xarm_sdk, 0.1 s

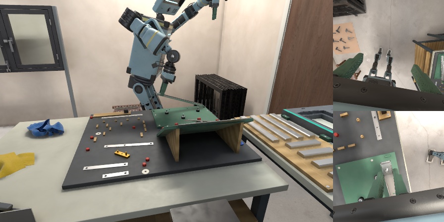R 173 -650 134, -30 -11 -95, -34 94 0, 21. L 483 16 556, 0 0 -100, 0 -100 0, 110. Base. Camera 344 -1675 445, -13 92 -38, 99 14 0
right.set_servo_cartesian([173.3, -649.7, 134.0, 179.8, -18.7, -160.3])
right.set_gripper_position(165)
left.set_servo_cartesian([483.2, 16.2, 555.7, 179.9, 0.0, 0.1])
left.set_gripper_position(850)
base.move(0.0, 0.0, 0.0)

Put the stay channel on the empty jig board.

right.set_servo_cartesian([164.9, -652.2, 92.4, 180.0, -10.6, -160.4])
right.set_gripper_position(91)
left.set_servo_cartesian([483.1, 16.1, 555.8, 179.9, 0.0, 0.1])
base.move(0.1, -0.2, 0.0)
